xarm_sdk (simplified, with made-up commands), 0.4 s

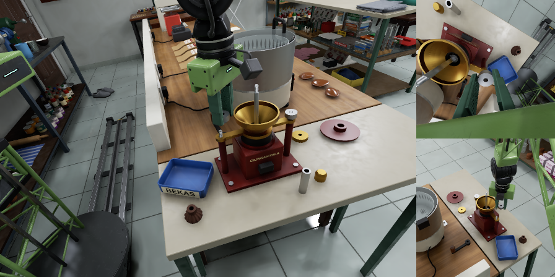R 785 -93 199, 0 0 -100, -58 -81 0, 28. Base. Camera 788 -480 461, -8 78 -62, 99 0 -13
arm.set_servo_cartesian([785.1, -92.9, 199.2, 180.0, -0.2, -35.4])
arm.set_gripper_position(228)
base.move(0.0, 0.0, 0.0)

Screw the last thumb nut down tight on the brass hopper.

arm.set_servo_cartesian([774.7, -69.2, 167.2, 180.0, 0.2, -18.6])
arm.set_gripper_position(164)
base.move(0.0, 0.1, 0.0)
